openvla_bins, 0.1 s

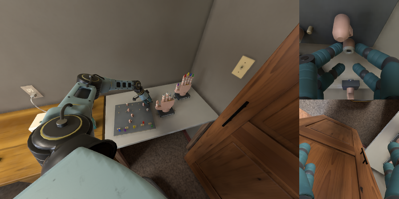R 364 -15 81, 0 70 71, -78 -45 44, 112, tips 19 -66 131, 19 66 131, -19 66 131, -19 -66 131. L -2 16 845, 46 52 72, -28 -69 67, 15, tips 18 15 131, 19 -16 131, -19 -14 131, -19 14 131. Base. Head 39 46. Camera 652, 0 -70 -72

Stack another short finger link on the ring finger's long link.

128 128 128 128 128 128 255 128 128 128 128 128 128 128 128 128 128 128 128 128 127 128 128 128 128 0 128 124 127 128 133 127 128 133 126 128 123 126 128 128 128 128 128
